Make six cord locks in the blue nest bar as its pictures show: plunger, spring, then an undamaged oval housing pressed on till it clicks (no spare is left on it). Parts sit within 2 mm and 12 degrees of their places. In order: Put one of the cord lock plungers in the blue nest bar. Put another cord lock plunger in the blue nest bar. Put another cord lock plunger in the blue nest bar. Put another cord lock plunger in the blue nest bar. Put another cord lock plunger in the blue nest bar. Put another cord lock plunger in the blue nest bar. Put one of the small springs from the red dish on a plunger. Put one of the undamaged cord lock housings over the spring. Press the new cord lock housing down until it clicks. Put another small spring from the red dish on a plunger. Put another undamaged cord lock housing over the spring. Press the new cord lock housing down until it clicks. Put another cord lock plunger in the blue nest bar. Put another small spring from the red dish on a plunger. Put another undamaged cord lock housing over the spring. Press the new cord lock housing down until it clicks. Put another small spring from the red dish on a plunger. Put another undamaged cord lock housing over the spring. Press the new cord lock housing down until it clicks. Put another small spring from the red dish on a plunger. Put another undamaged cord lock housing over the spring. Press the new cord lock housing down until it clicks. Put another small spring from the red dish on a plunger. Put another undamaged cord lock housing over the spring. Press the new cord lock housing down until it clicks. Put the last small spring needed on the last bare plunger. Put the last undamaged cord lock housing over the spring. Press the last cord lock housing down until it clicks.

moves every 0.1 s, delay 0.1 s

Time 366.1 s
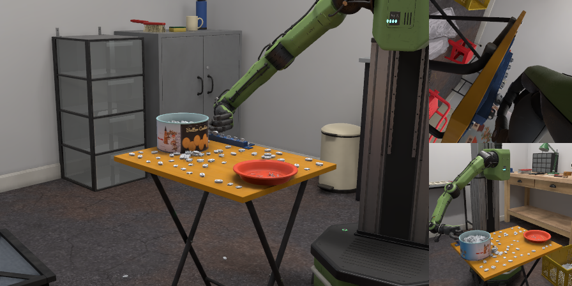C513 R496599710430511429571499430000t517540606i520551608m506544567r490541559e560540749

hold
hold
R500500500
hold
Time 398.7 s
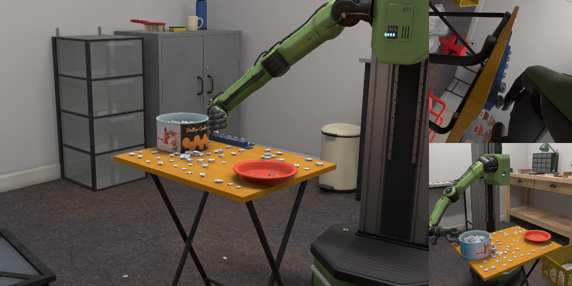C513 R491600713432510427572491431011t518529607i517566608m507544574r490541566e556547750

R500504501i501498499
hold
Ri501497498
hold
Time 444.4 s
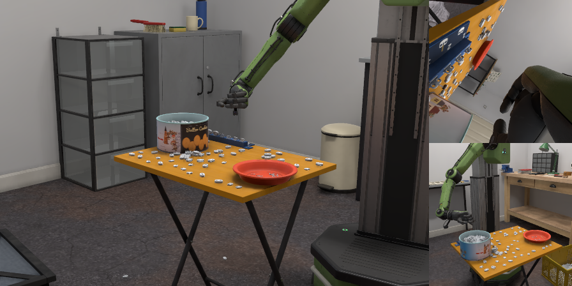C513 R507578701426505433567498426004t517533606i518561608m507543574r490540566e569516748

hold
hold
hold
B500500505
B500500516
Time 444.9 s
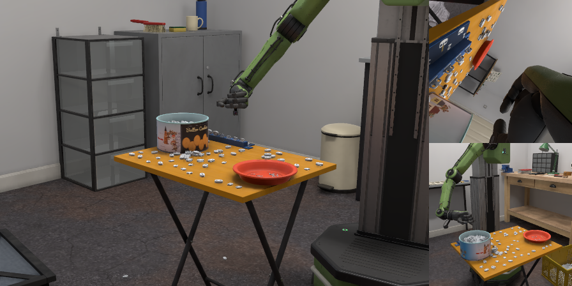C513 R507578701426505433567498425004t517533606i518561608m507543574r490540566e569516748

B500500532
R500499498 B500500547
B500500559
B500500567
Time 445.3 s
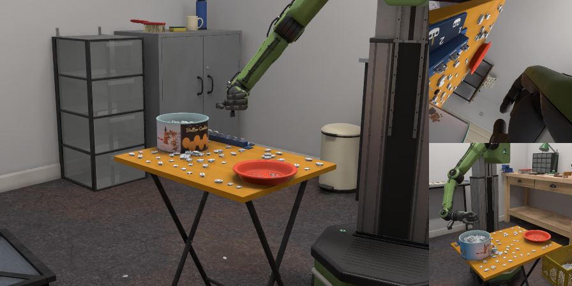C513 R507578689432505427573498431004t517533606i518561608m507543574r490540566e565516741

R501500499 B500500572
B500500574
B500500572
B500500567
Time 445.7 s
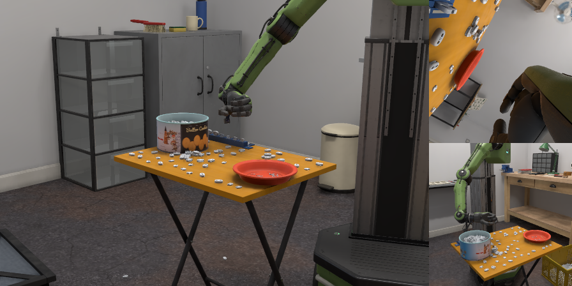C513 R512578658448505415585498448004t517533606i518561608m507543574r490540566e557516722

B500500559
B500500547
R500500501 B500500533
B500500518
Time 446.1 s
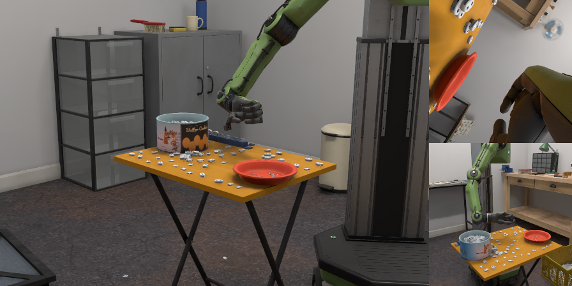C513 R521578633464505407593498464004t517533606i518561608m507543574r490540566e554516704

R499500501
R499500501
hold
hold
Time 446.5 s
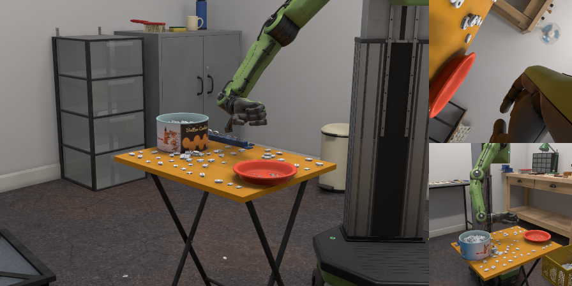C513 R522578630467505406594498467004t517533606i518561608m507543574r490540566e554516701

R500499500
hold
hold
hold
R493498495505501495500t500492501i499507500
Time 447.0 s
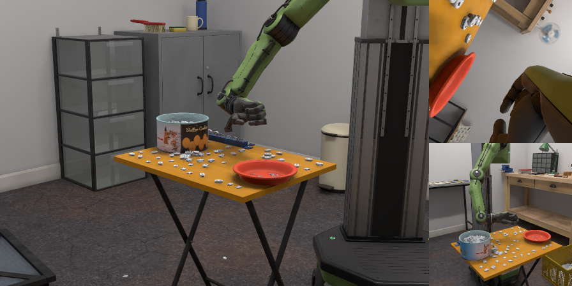C513 R522578630467505406594498467004t517533606i518561608m507543574r490540566e554516701

R484496489511502489500
R476493484516503483500t500494500
R472490481520505479500m500500501
R471486480522507478500
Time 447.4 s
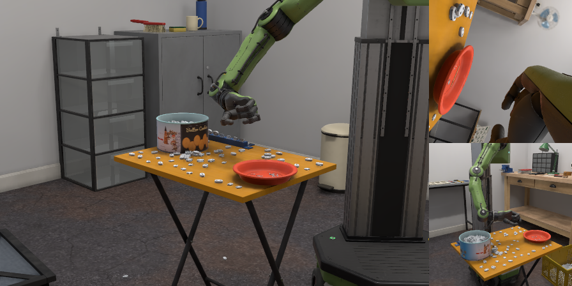C513 R514577625467527410592486462015t517526607i517568608m507544574r490540566e549512700

R473483481522508478500
R475480482522510479500
R477478483522512479500
R480477484521513480500
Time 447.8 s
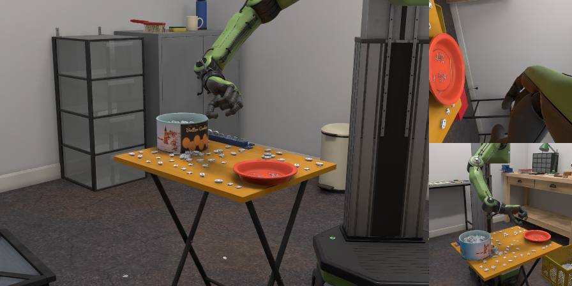C513 R503570618471564429579474444015t518526606i517568608m507543574r490540566e539498698

R483475485521515481500
R484473485521516482500
R487473486521517483500
R489473486521518484500
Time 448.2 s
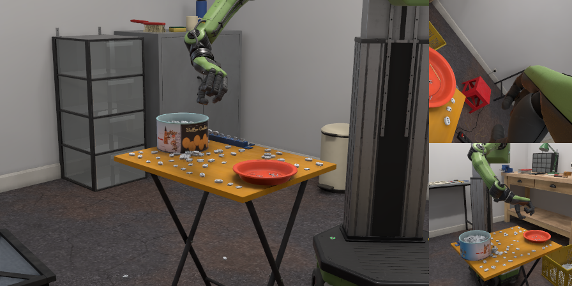C513 R496561613480589458556476421015t518526606i517568608m507543574r490540566e530480691

R491473485521519485500
R492474484521520485500
R495476483520520487500
R497482485517517490500
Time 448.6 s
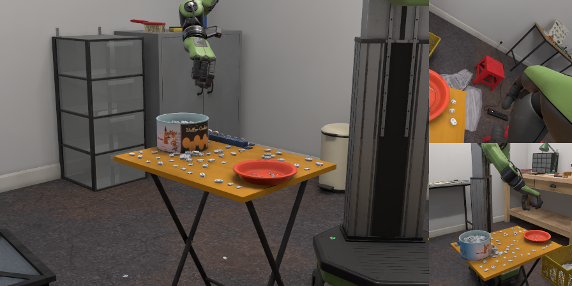C513 R492550608494599491528493404015t517526606i517568608m507543574r490540566e525461677

R498487489512513493500
R499493495506507496500
hold
hold
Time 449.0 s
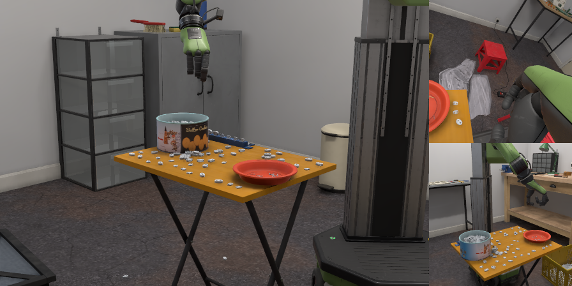C513 R492545605503600506513506401015t517526606i517568608m507543574r490540566e527453665

R501500500
hold
R500503500
R500507500e500507499
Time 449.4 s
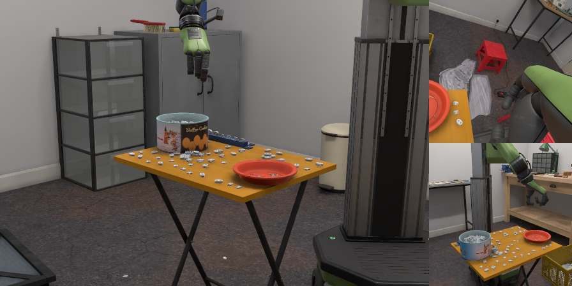C513 R492546605503600506513506401015t517526606i517568608m507543574r490540566e527453665

R500512500e500512499
R500517500e500516499
R500521500e500520499
R500525500e500522499
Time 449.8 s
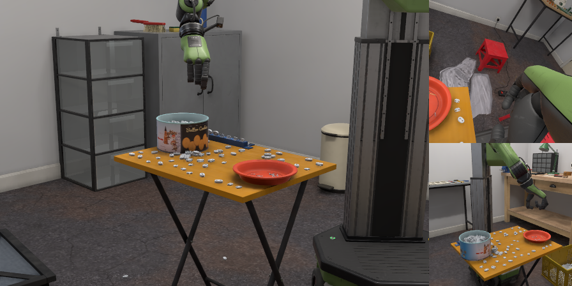C513 R492552605503600506513506401015t517526606i517568608m507543574r490540566e527458665

R500529499e500523500
R500528499e500523500
R499524499e500522499
R499524499e500522499
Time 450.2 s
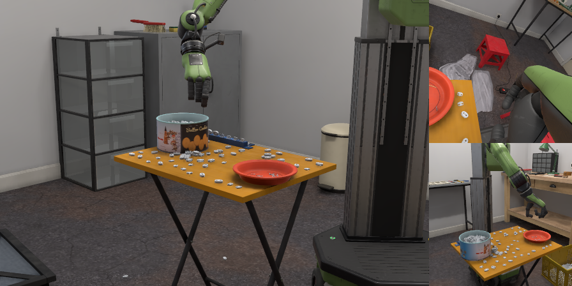C513 R493563605502600506512506401015t517526606i517568608m507543574r490540566e526468665

R499524499e500522499
R499524499e500522499
R499523499e500522499
R499523499e500522499
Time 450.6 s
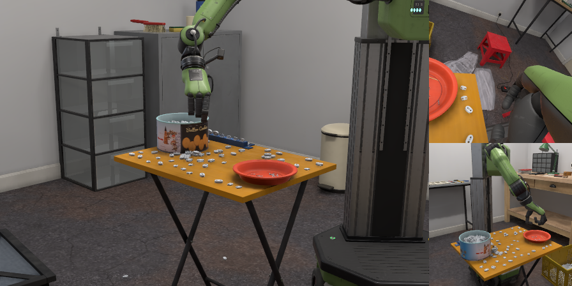C513 R492573605502600506512506401015t517526606i517568608m507543574r490540566e526478665

R499523499e500522499
R499525499e500522499
R499524499e500522499
R499525499e500522499
